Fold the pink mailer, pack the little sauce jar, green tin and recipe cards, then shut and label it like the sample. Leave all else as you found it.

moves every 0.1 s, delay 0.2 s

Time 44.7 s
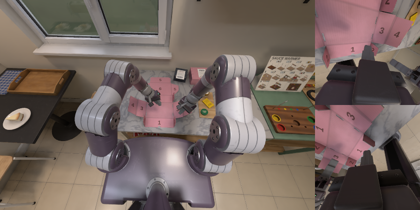C560 R535674332478598497564512424000e546555305 L504680354551586497586449496000e464573320

R489525473491532495500 L515548496
R488531475492529496500 L506542498501500498500
R490535479494525497500 L501533499
R494534488496515498500 L499523499
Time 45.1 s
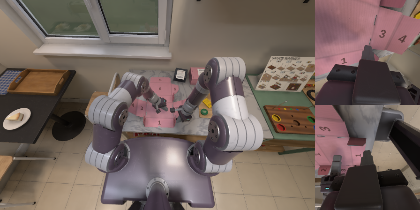C560 R531684320481598492519496402000e542560307 L516700352556583496582444496000e471591324

R498528497499505499500 L500515499
R500516501 L500507499
L500503499
hold
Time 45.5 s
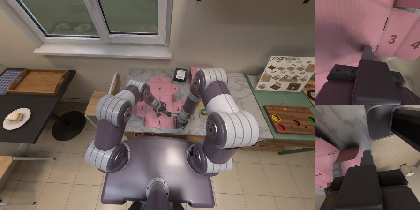C560 R528698314482598490495489401000e539573311 L517711352557582496582443496000e472602325

hold
hold
hold
R499500500
hold
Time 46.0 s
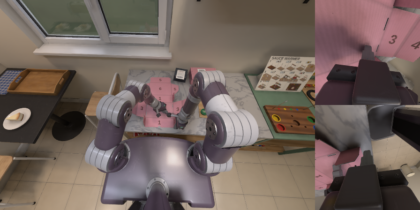C560 R528700315482598491495490401000e539575311 L517711352558582497582442496000e472602326

R500499500
R500499500
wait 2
R500499508
R500499516
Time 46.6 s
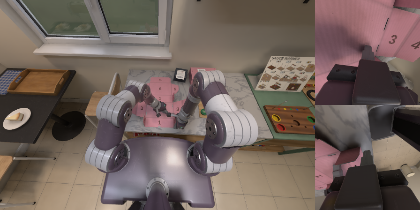C560 R528700315482598491495490401000e539575311 L517711352558582497582442496000e472602326

R500495516
R501490512
R500486515501501500500
R500485520502501500500
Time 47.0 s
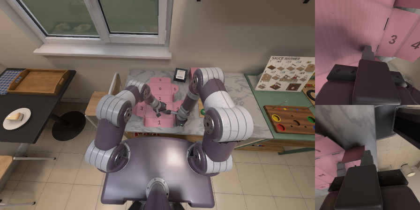C560 R528699320482598490495489401000e539574315 L517711352558582497582442496000e472602325

R500486526503500500500
R500489529504500500500
R499494531505500500500
R499498533506500500500
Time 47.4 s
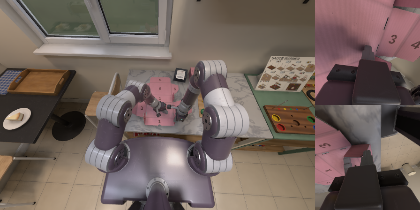C560 R529693328482598492495490401000e540569319 L517711353558582497582442496000e472602326

R500503533506500499500
R500508531505500499500
R500511526
R500513521
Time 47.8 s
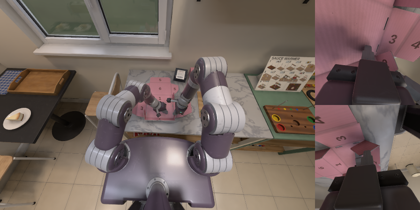C560 R529691341483598498494497400000e540568321 L517711353558582497582442496000e472602326

R500513516
R500511510 L499501498
R500507504 L494490497498500500500
L489476494497500501500
